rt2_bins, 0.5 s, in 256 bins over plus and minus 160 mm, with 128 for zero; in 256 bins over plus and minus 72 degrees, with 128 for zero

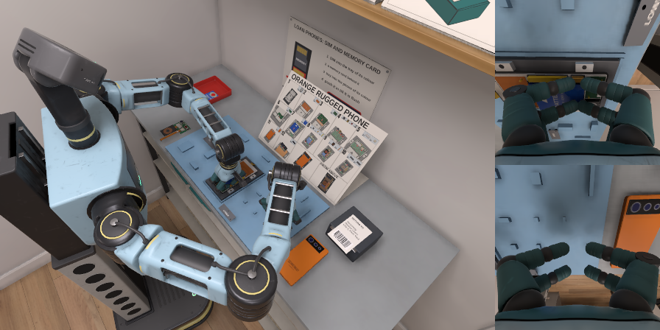R 466 -226 74, 0 0 -100, 20 -98 0, 18, tips 19 -17 109, 19 17 109, -19 17 109, -19 -17 109. L 387 -3 30, -3 14 -99, -98 -21 0, 5, tips 19 11 109, 19 -10 109, -19 -6 110, -19 7 109. Base. Camera 175 -588 900, 28 56 -78, 90 -44 1

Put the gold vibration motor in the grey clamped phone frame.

0 128 128 128 128 128 128 214 128 128 128 128 128 128 128 128 128 128 128 128 128 128 129 128 128 128 232 128 129 128 128 126 128 128 124 128 128 132 128 128 128 128
